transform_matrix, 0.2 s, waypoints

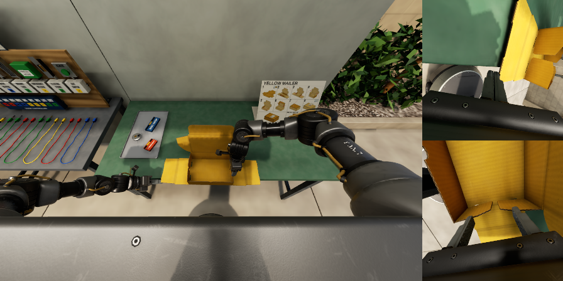R 432 -118 89, 0 1 -100, 100 3 0, 76. L 378 294 1, 25 -69 -68, -1 -71 71, 0. Base. Head 0 56. Camera 121 0 811, 56 0 -83, 0 -100 0
right matrix: -0.034 0.999 -0.003 0.432 0.999 0.034 0.006 -0.118 0.006 -0.003 -1.000 0.089; gripper: 0.076
left matrix: 0.969 -0.015 0.247 0.378 0.164 -0.708 -0.687 0.294 0.185 0.706 -0.683 0.001; gripper: 0.000
base: 0.000 0.000 0.000
head: -0.001 0.978

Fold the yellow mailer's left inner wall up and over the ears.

right matrix: -0.034 0.999 -0.004 0.433 0.999 0.034 0.006 -0.118 0.006 -0.004 -1.000 0.086
left matrix: 0.969 -0.015 0.246 0.378 0.179 -0.643 -0.744 0.274 0.169 0.765 -0.621 0.049; gripper: 0.005
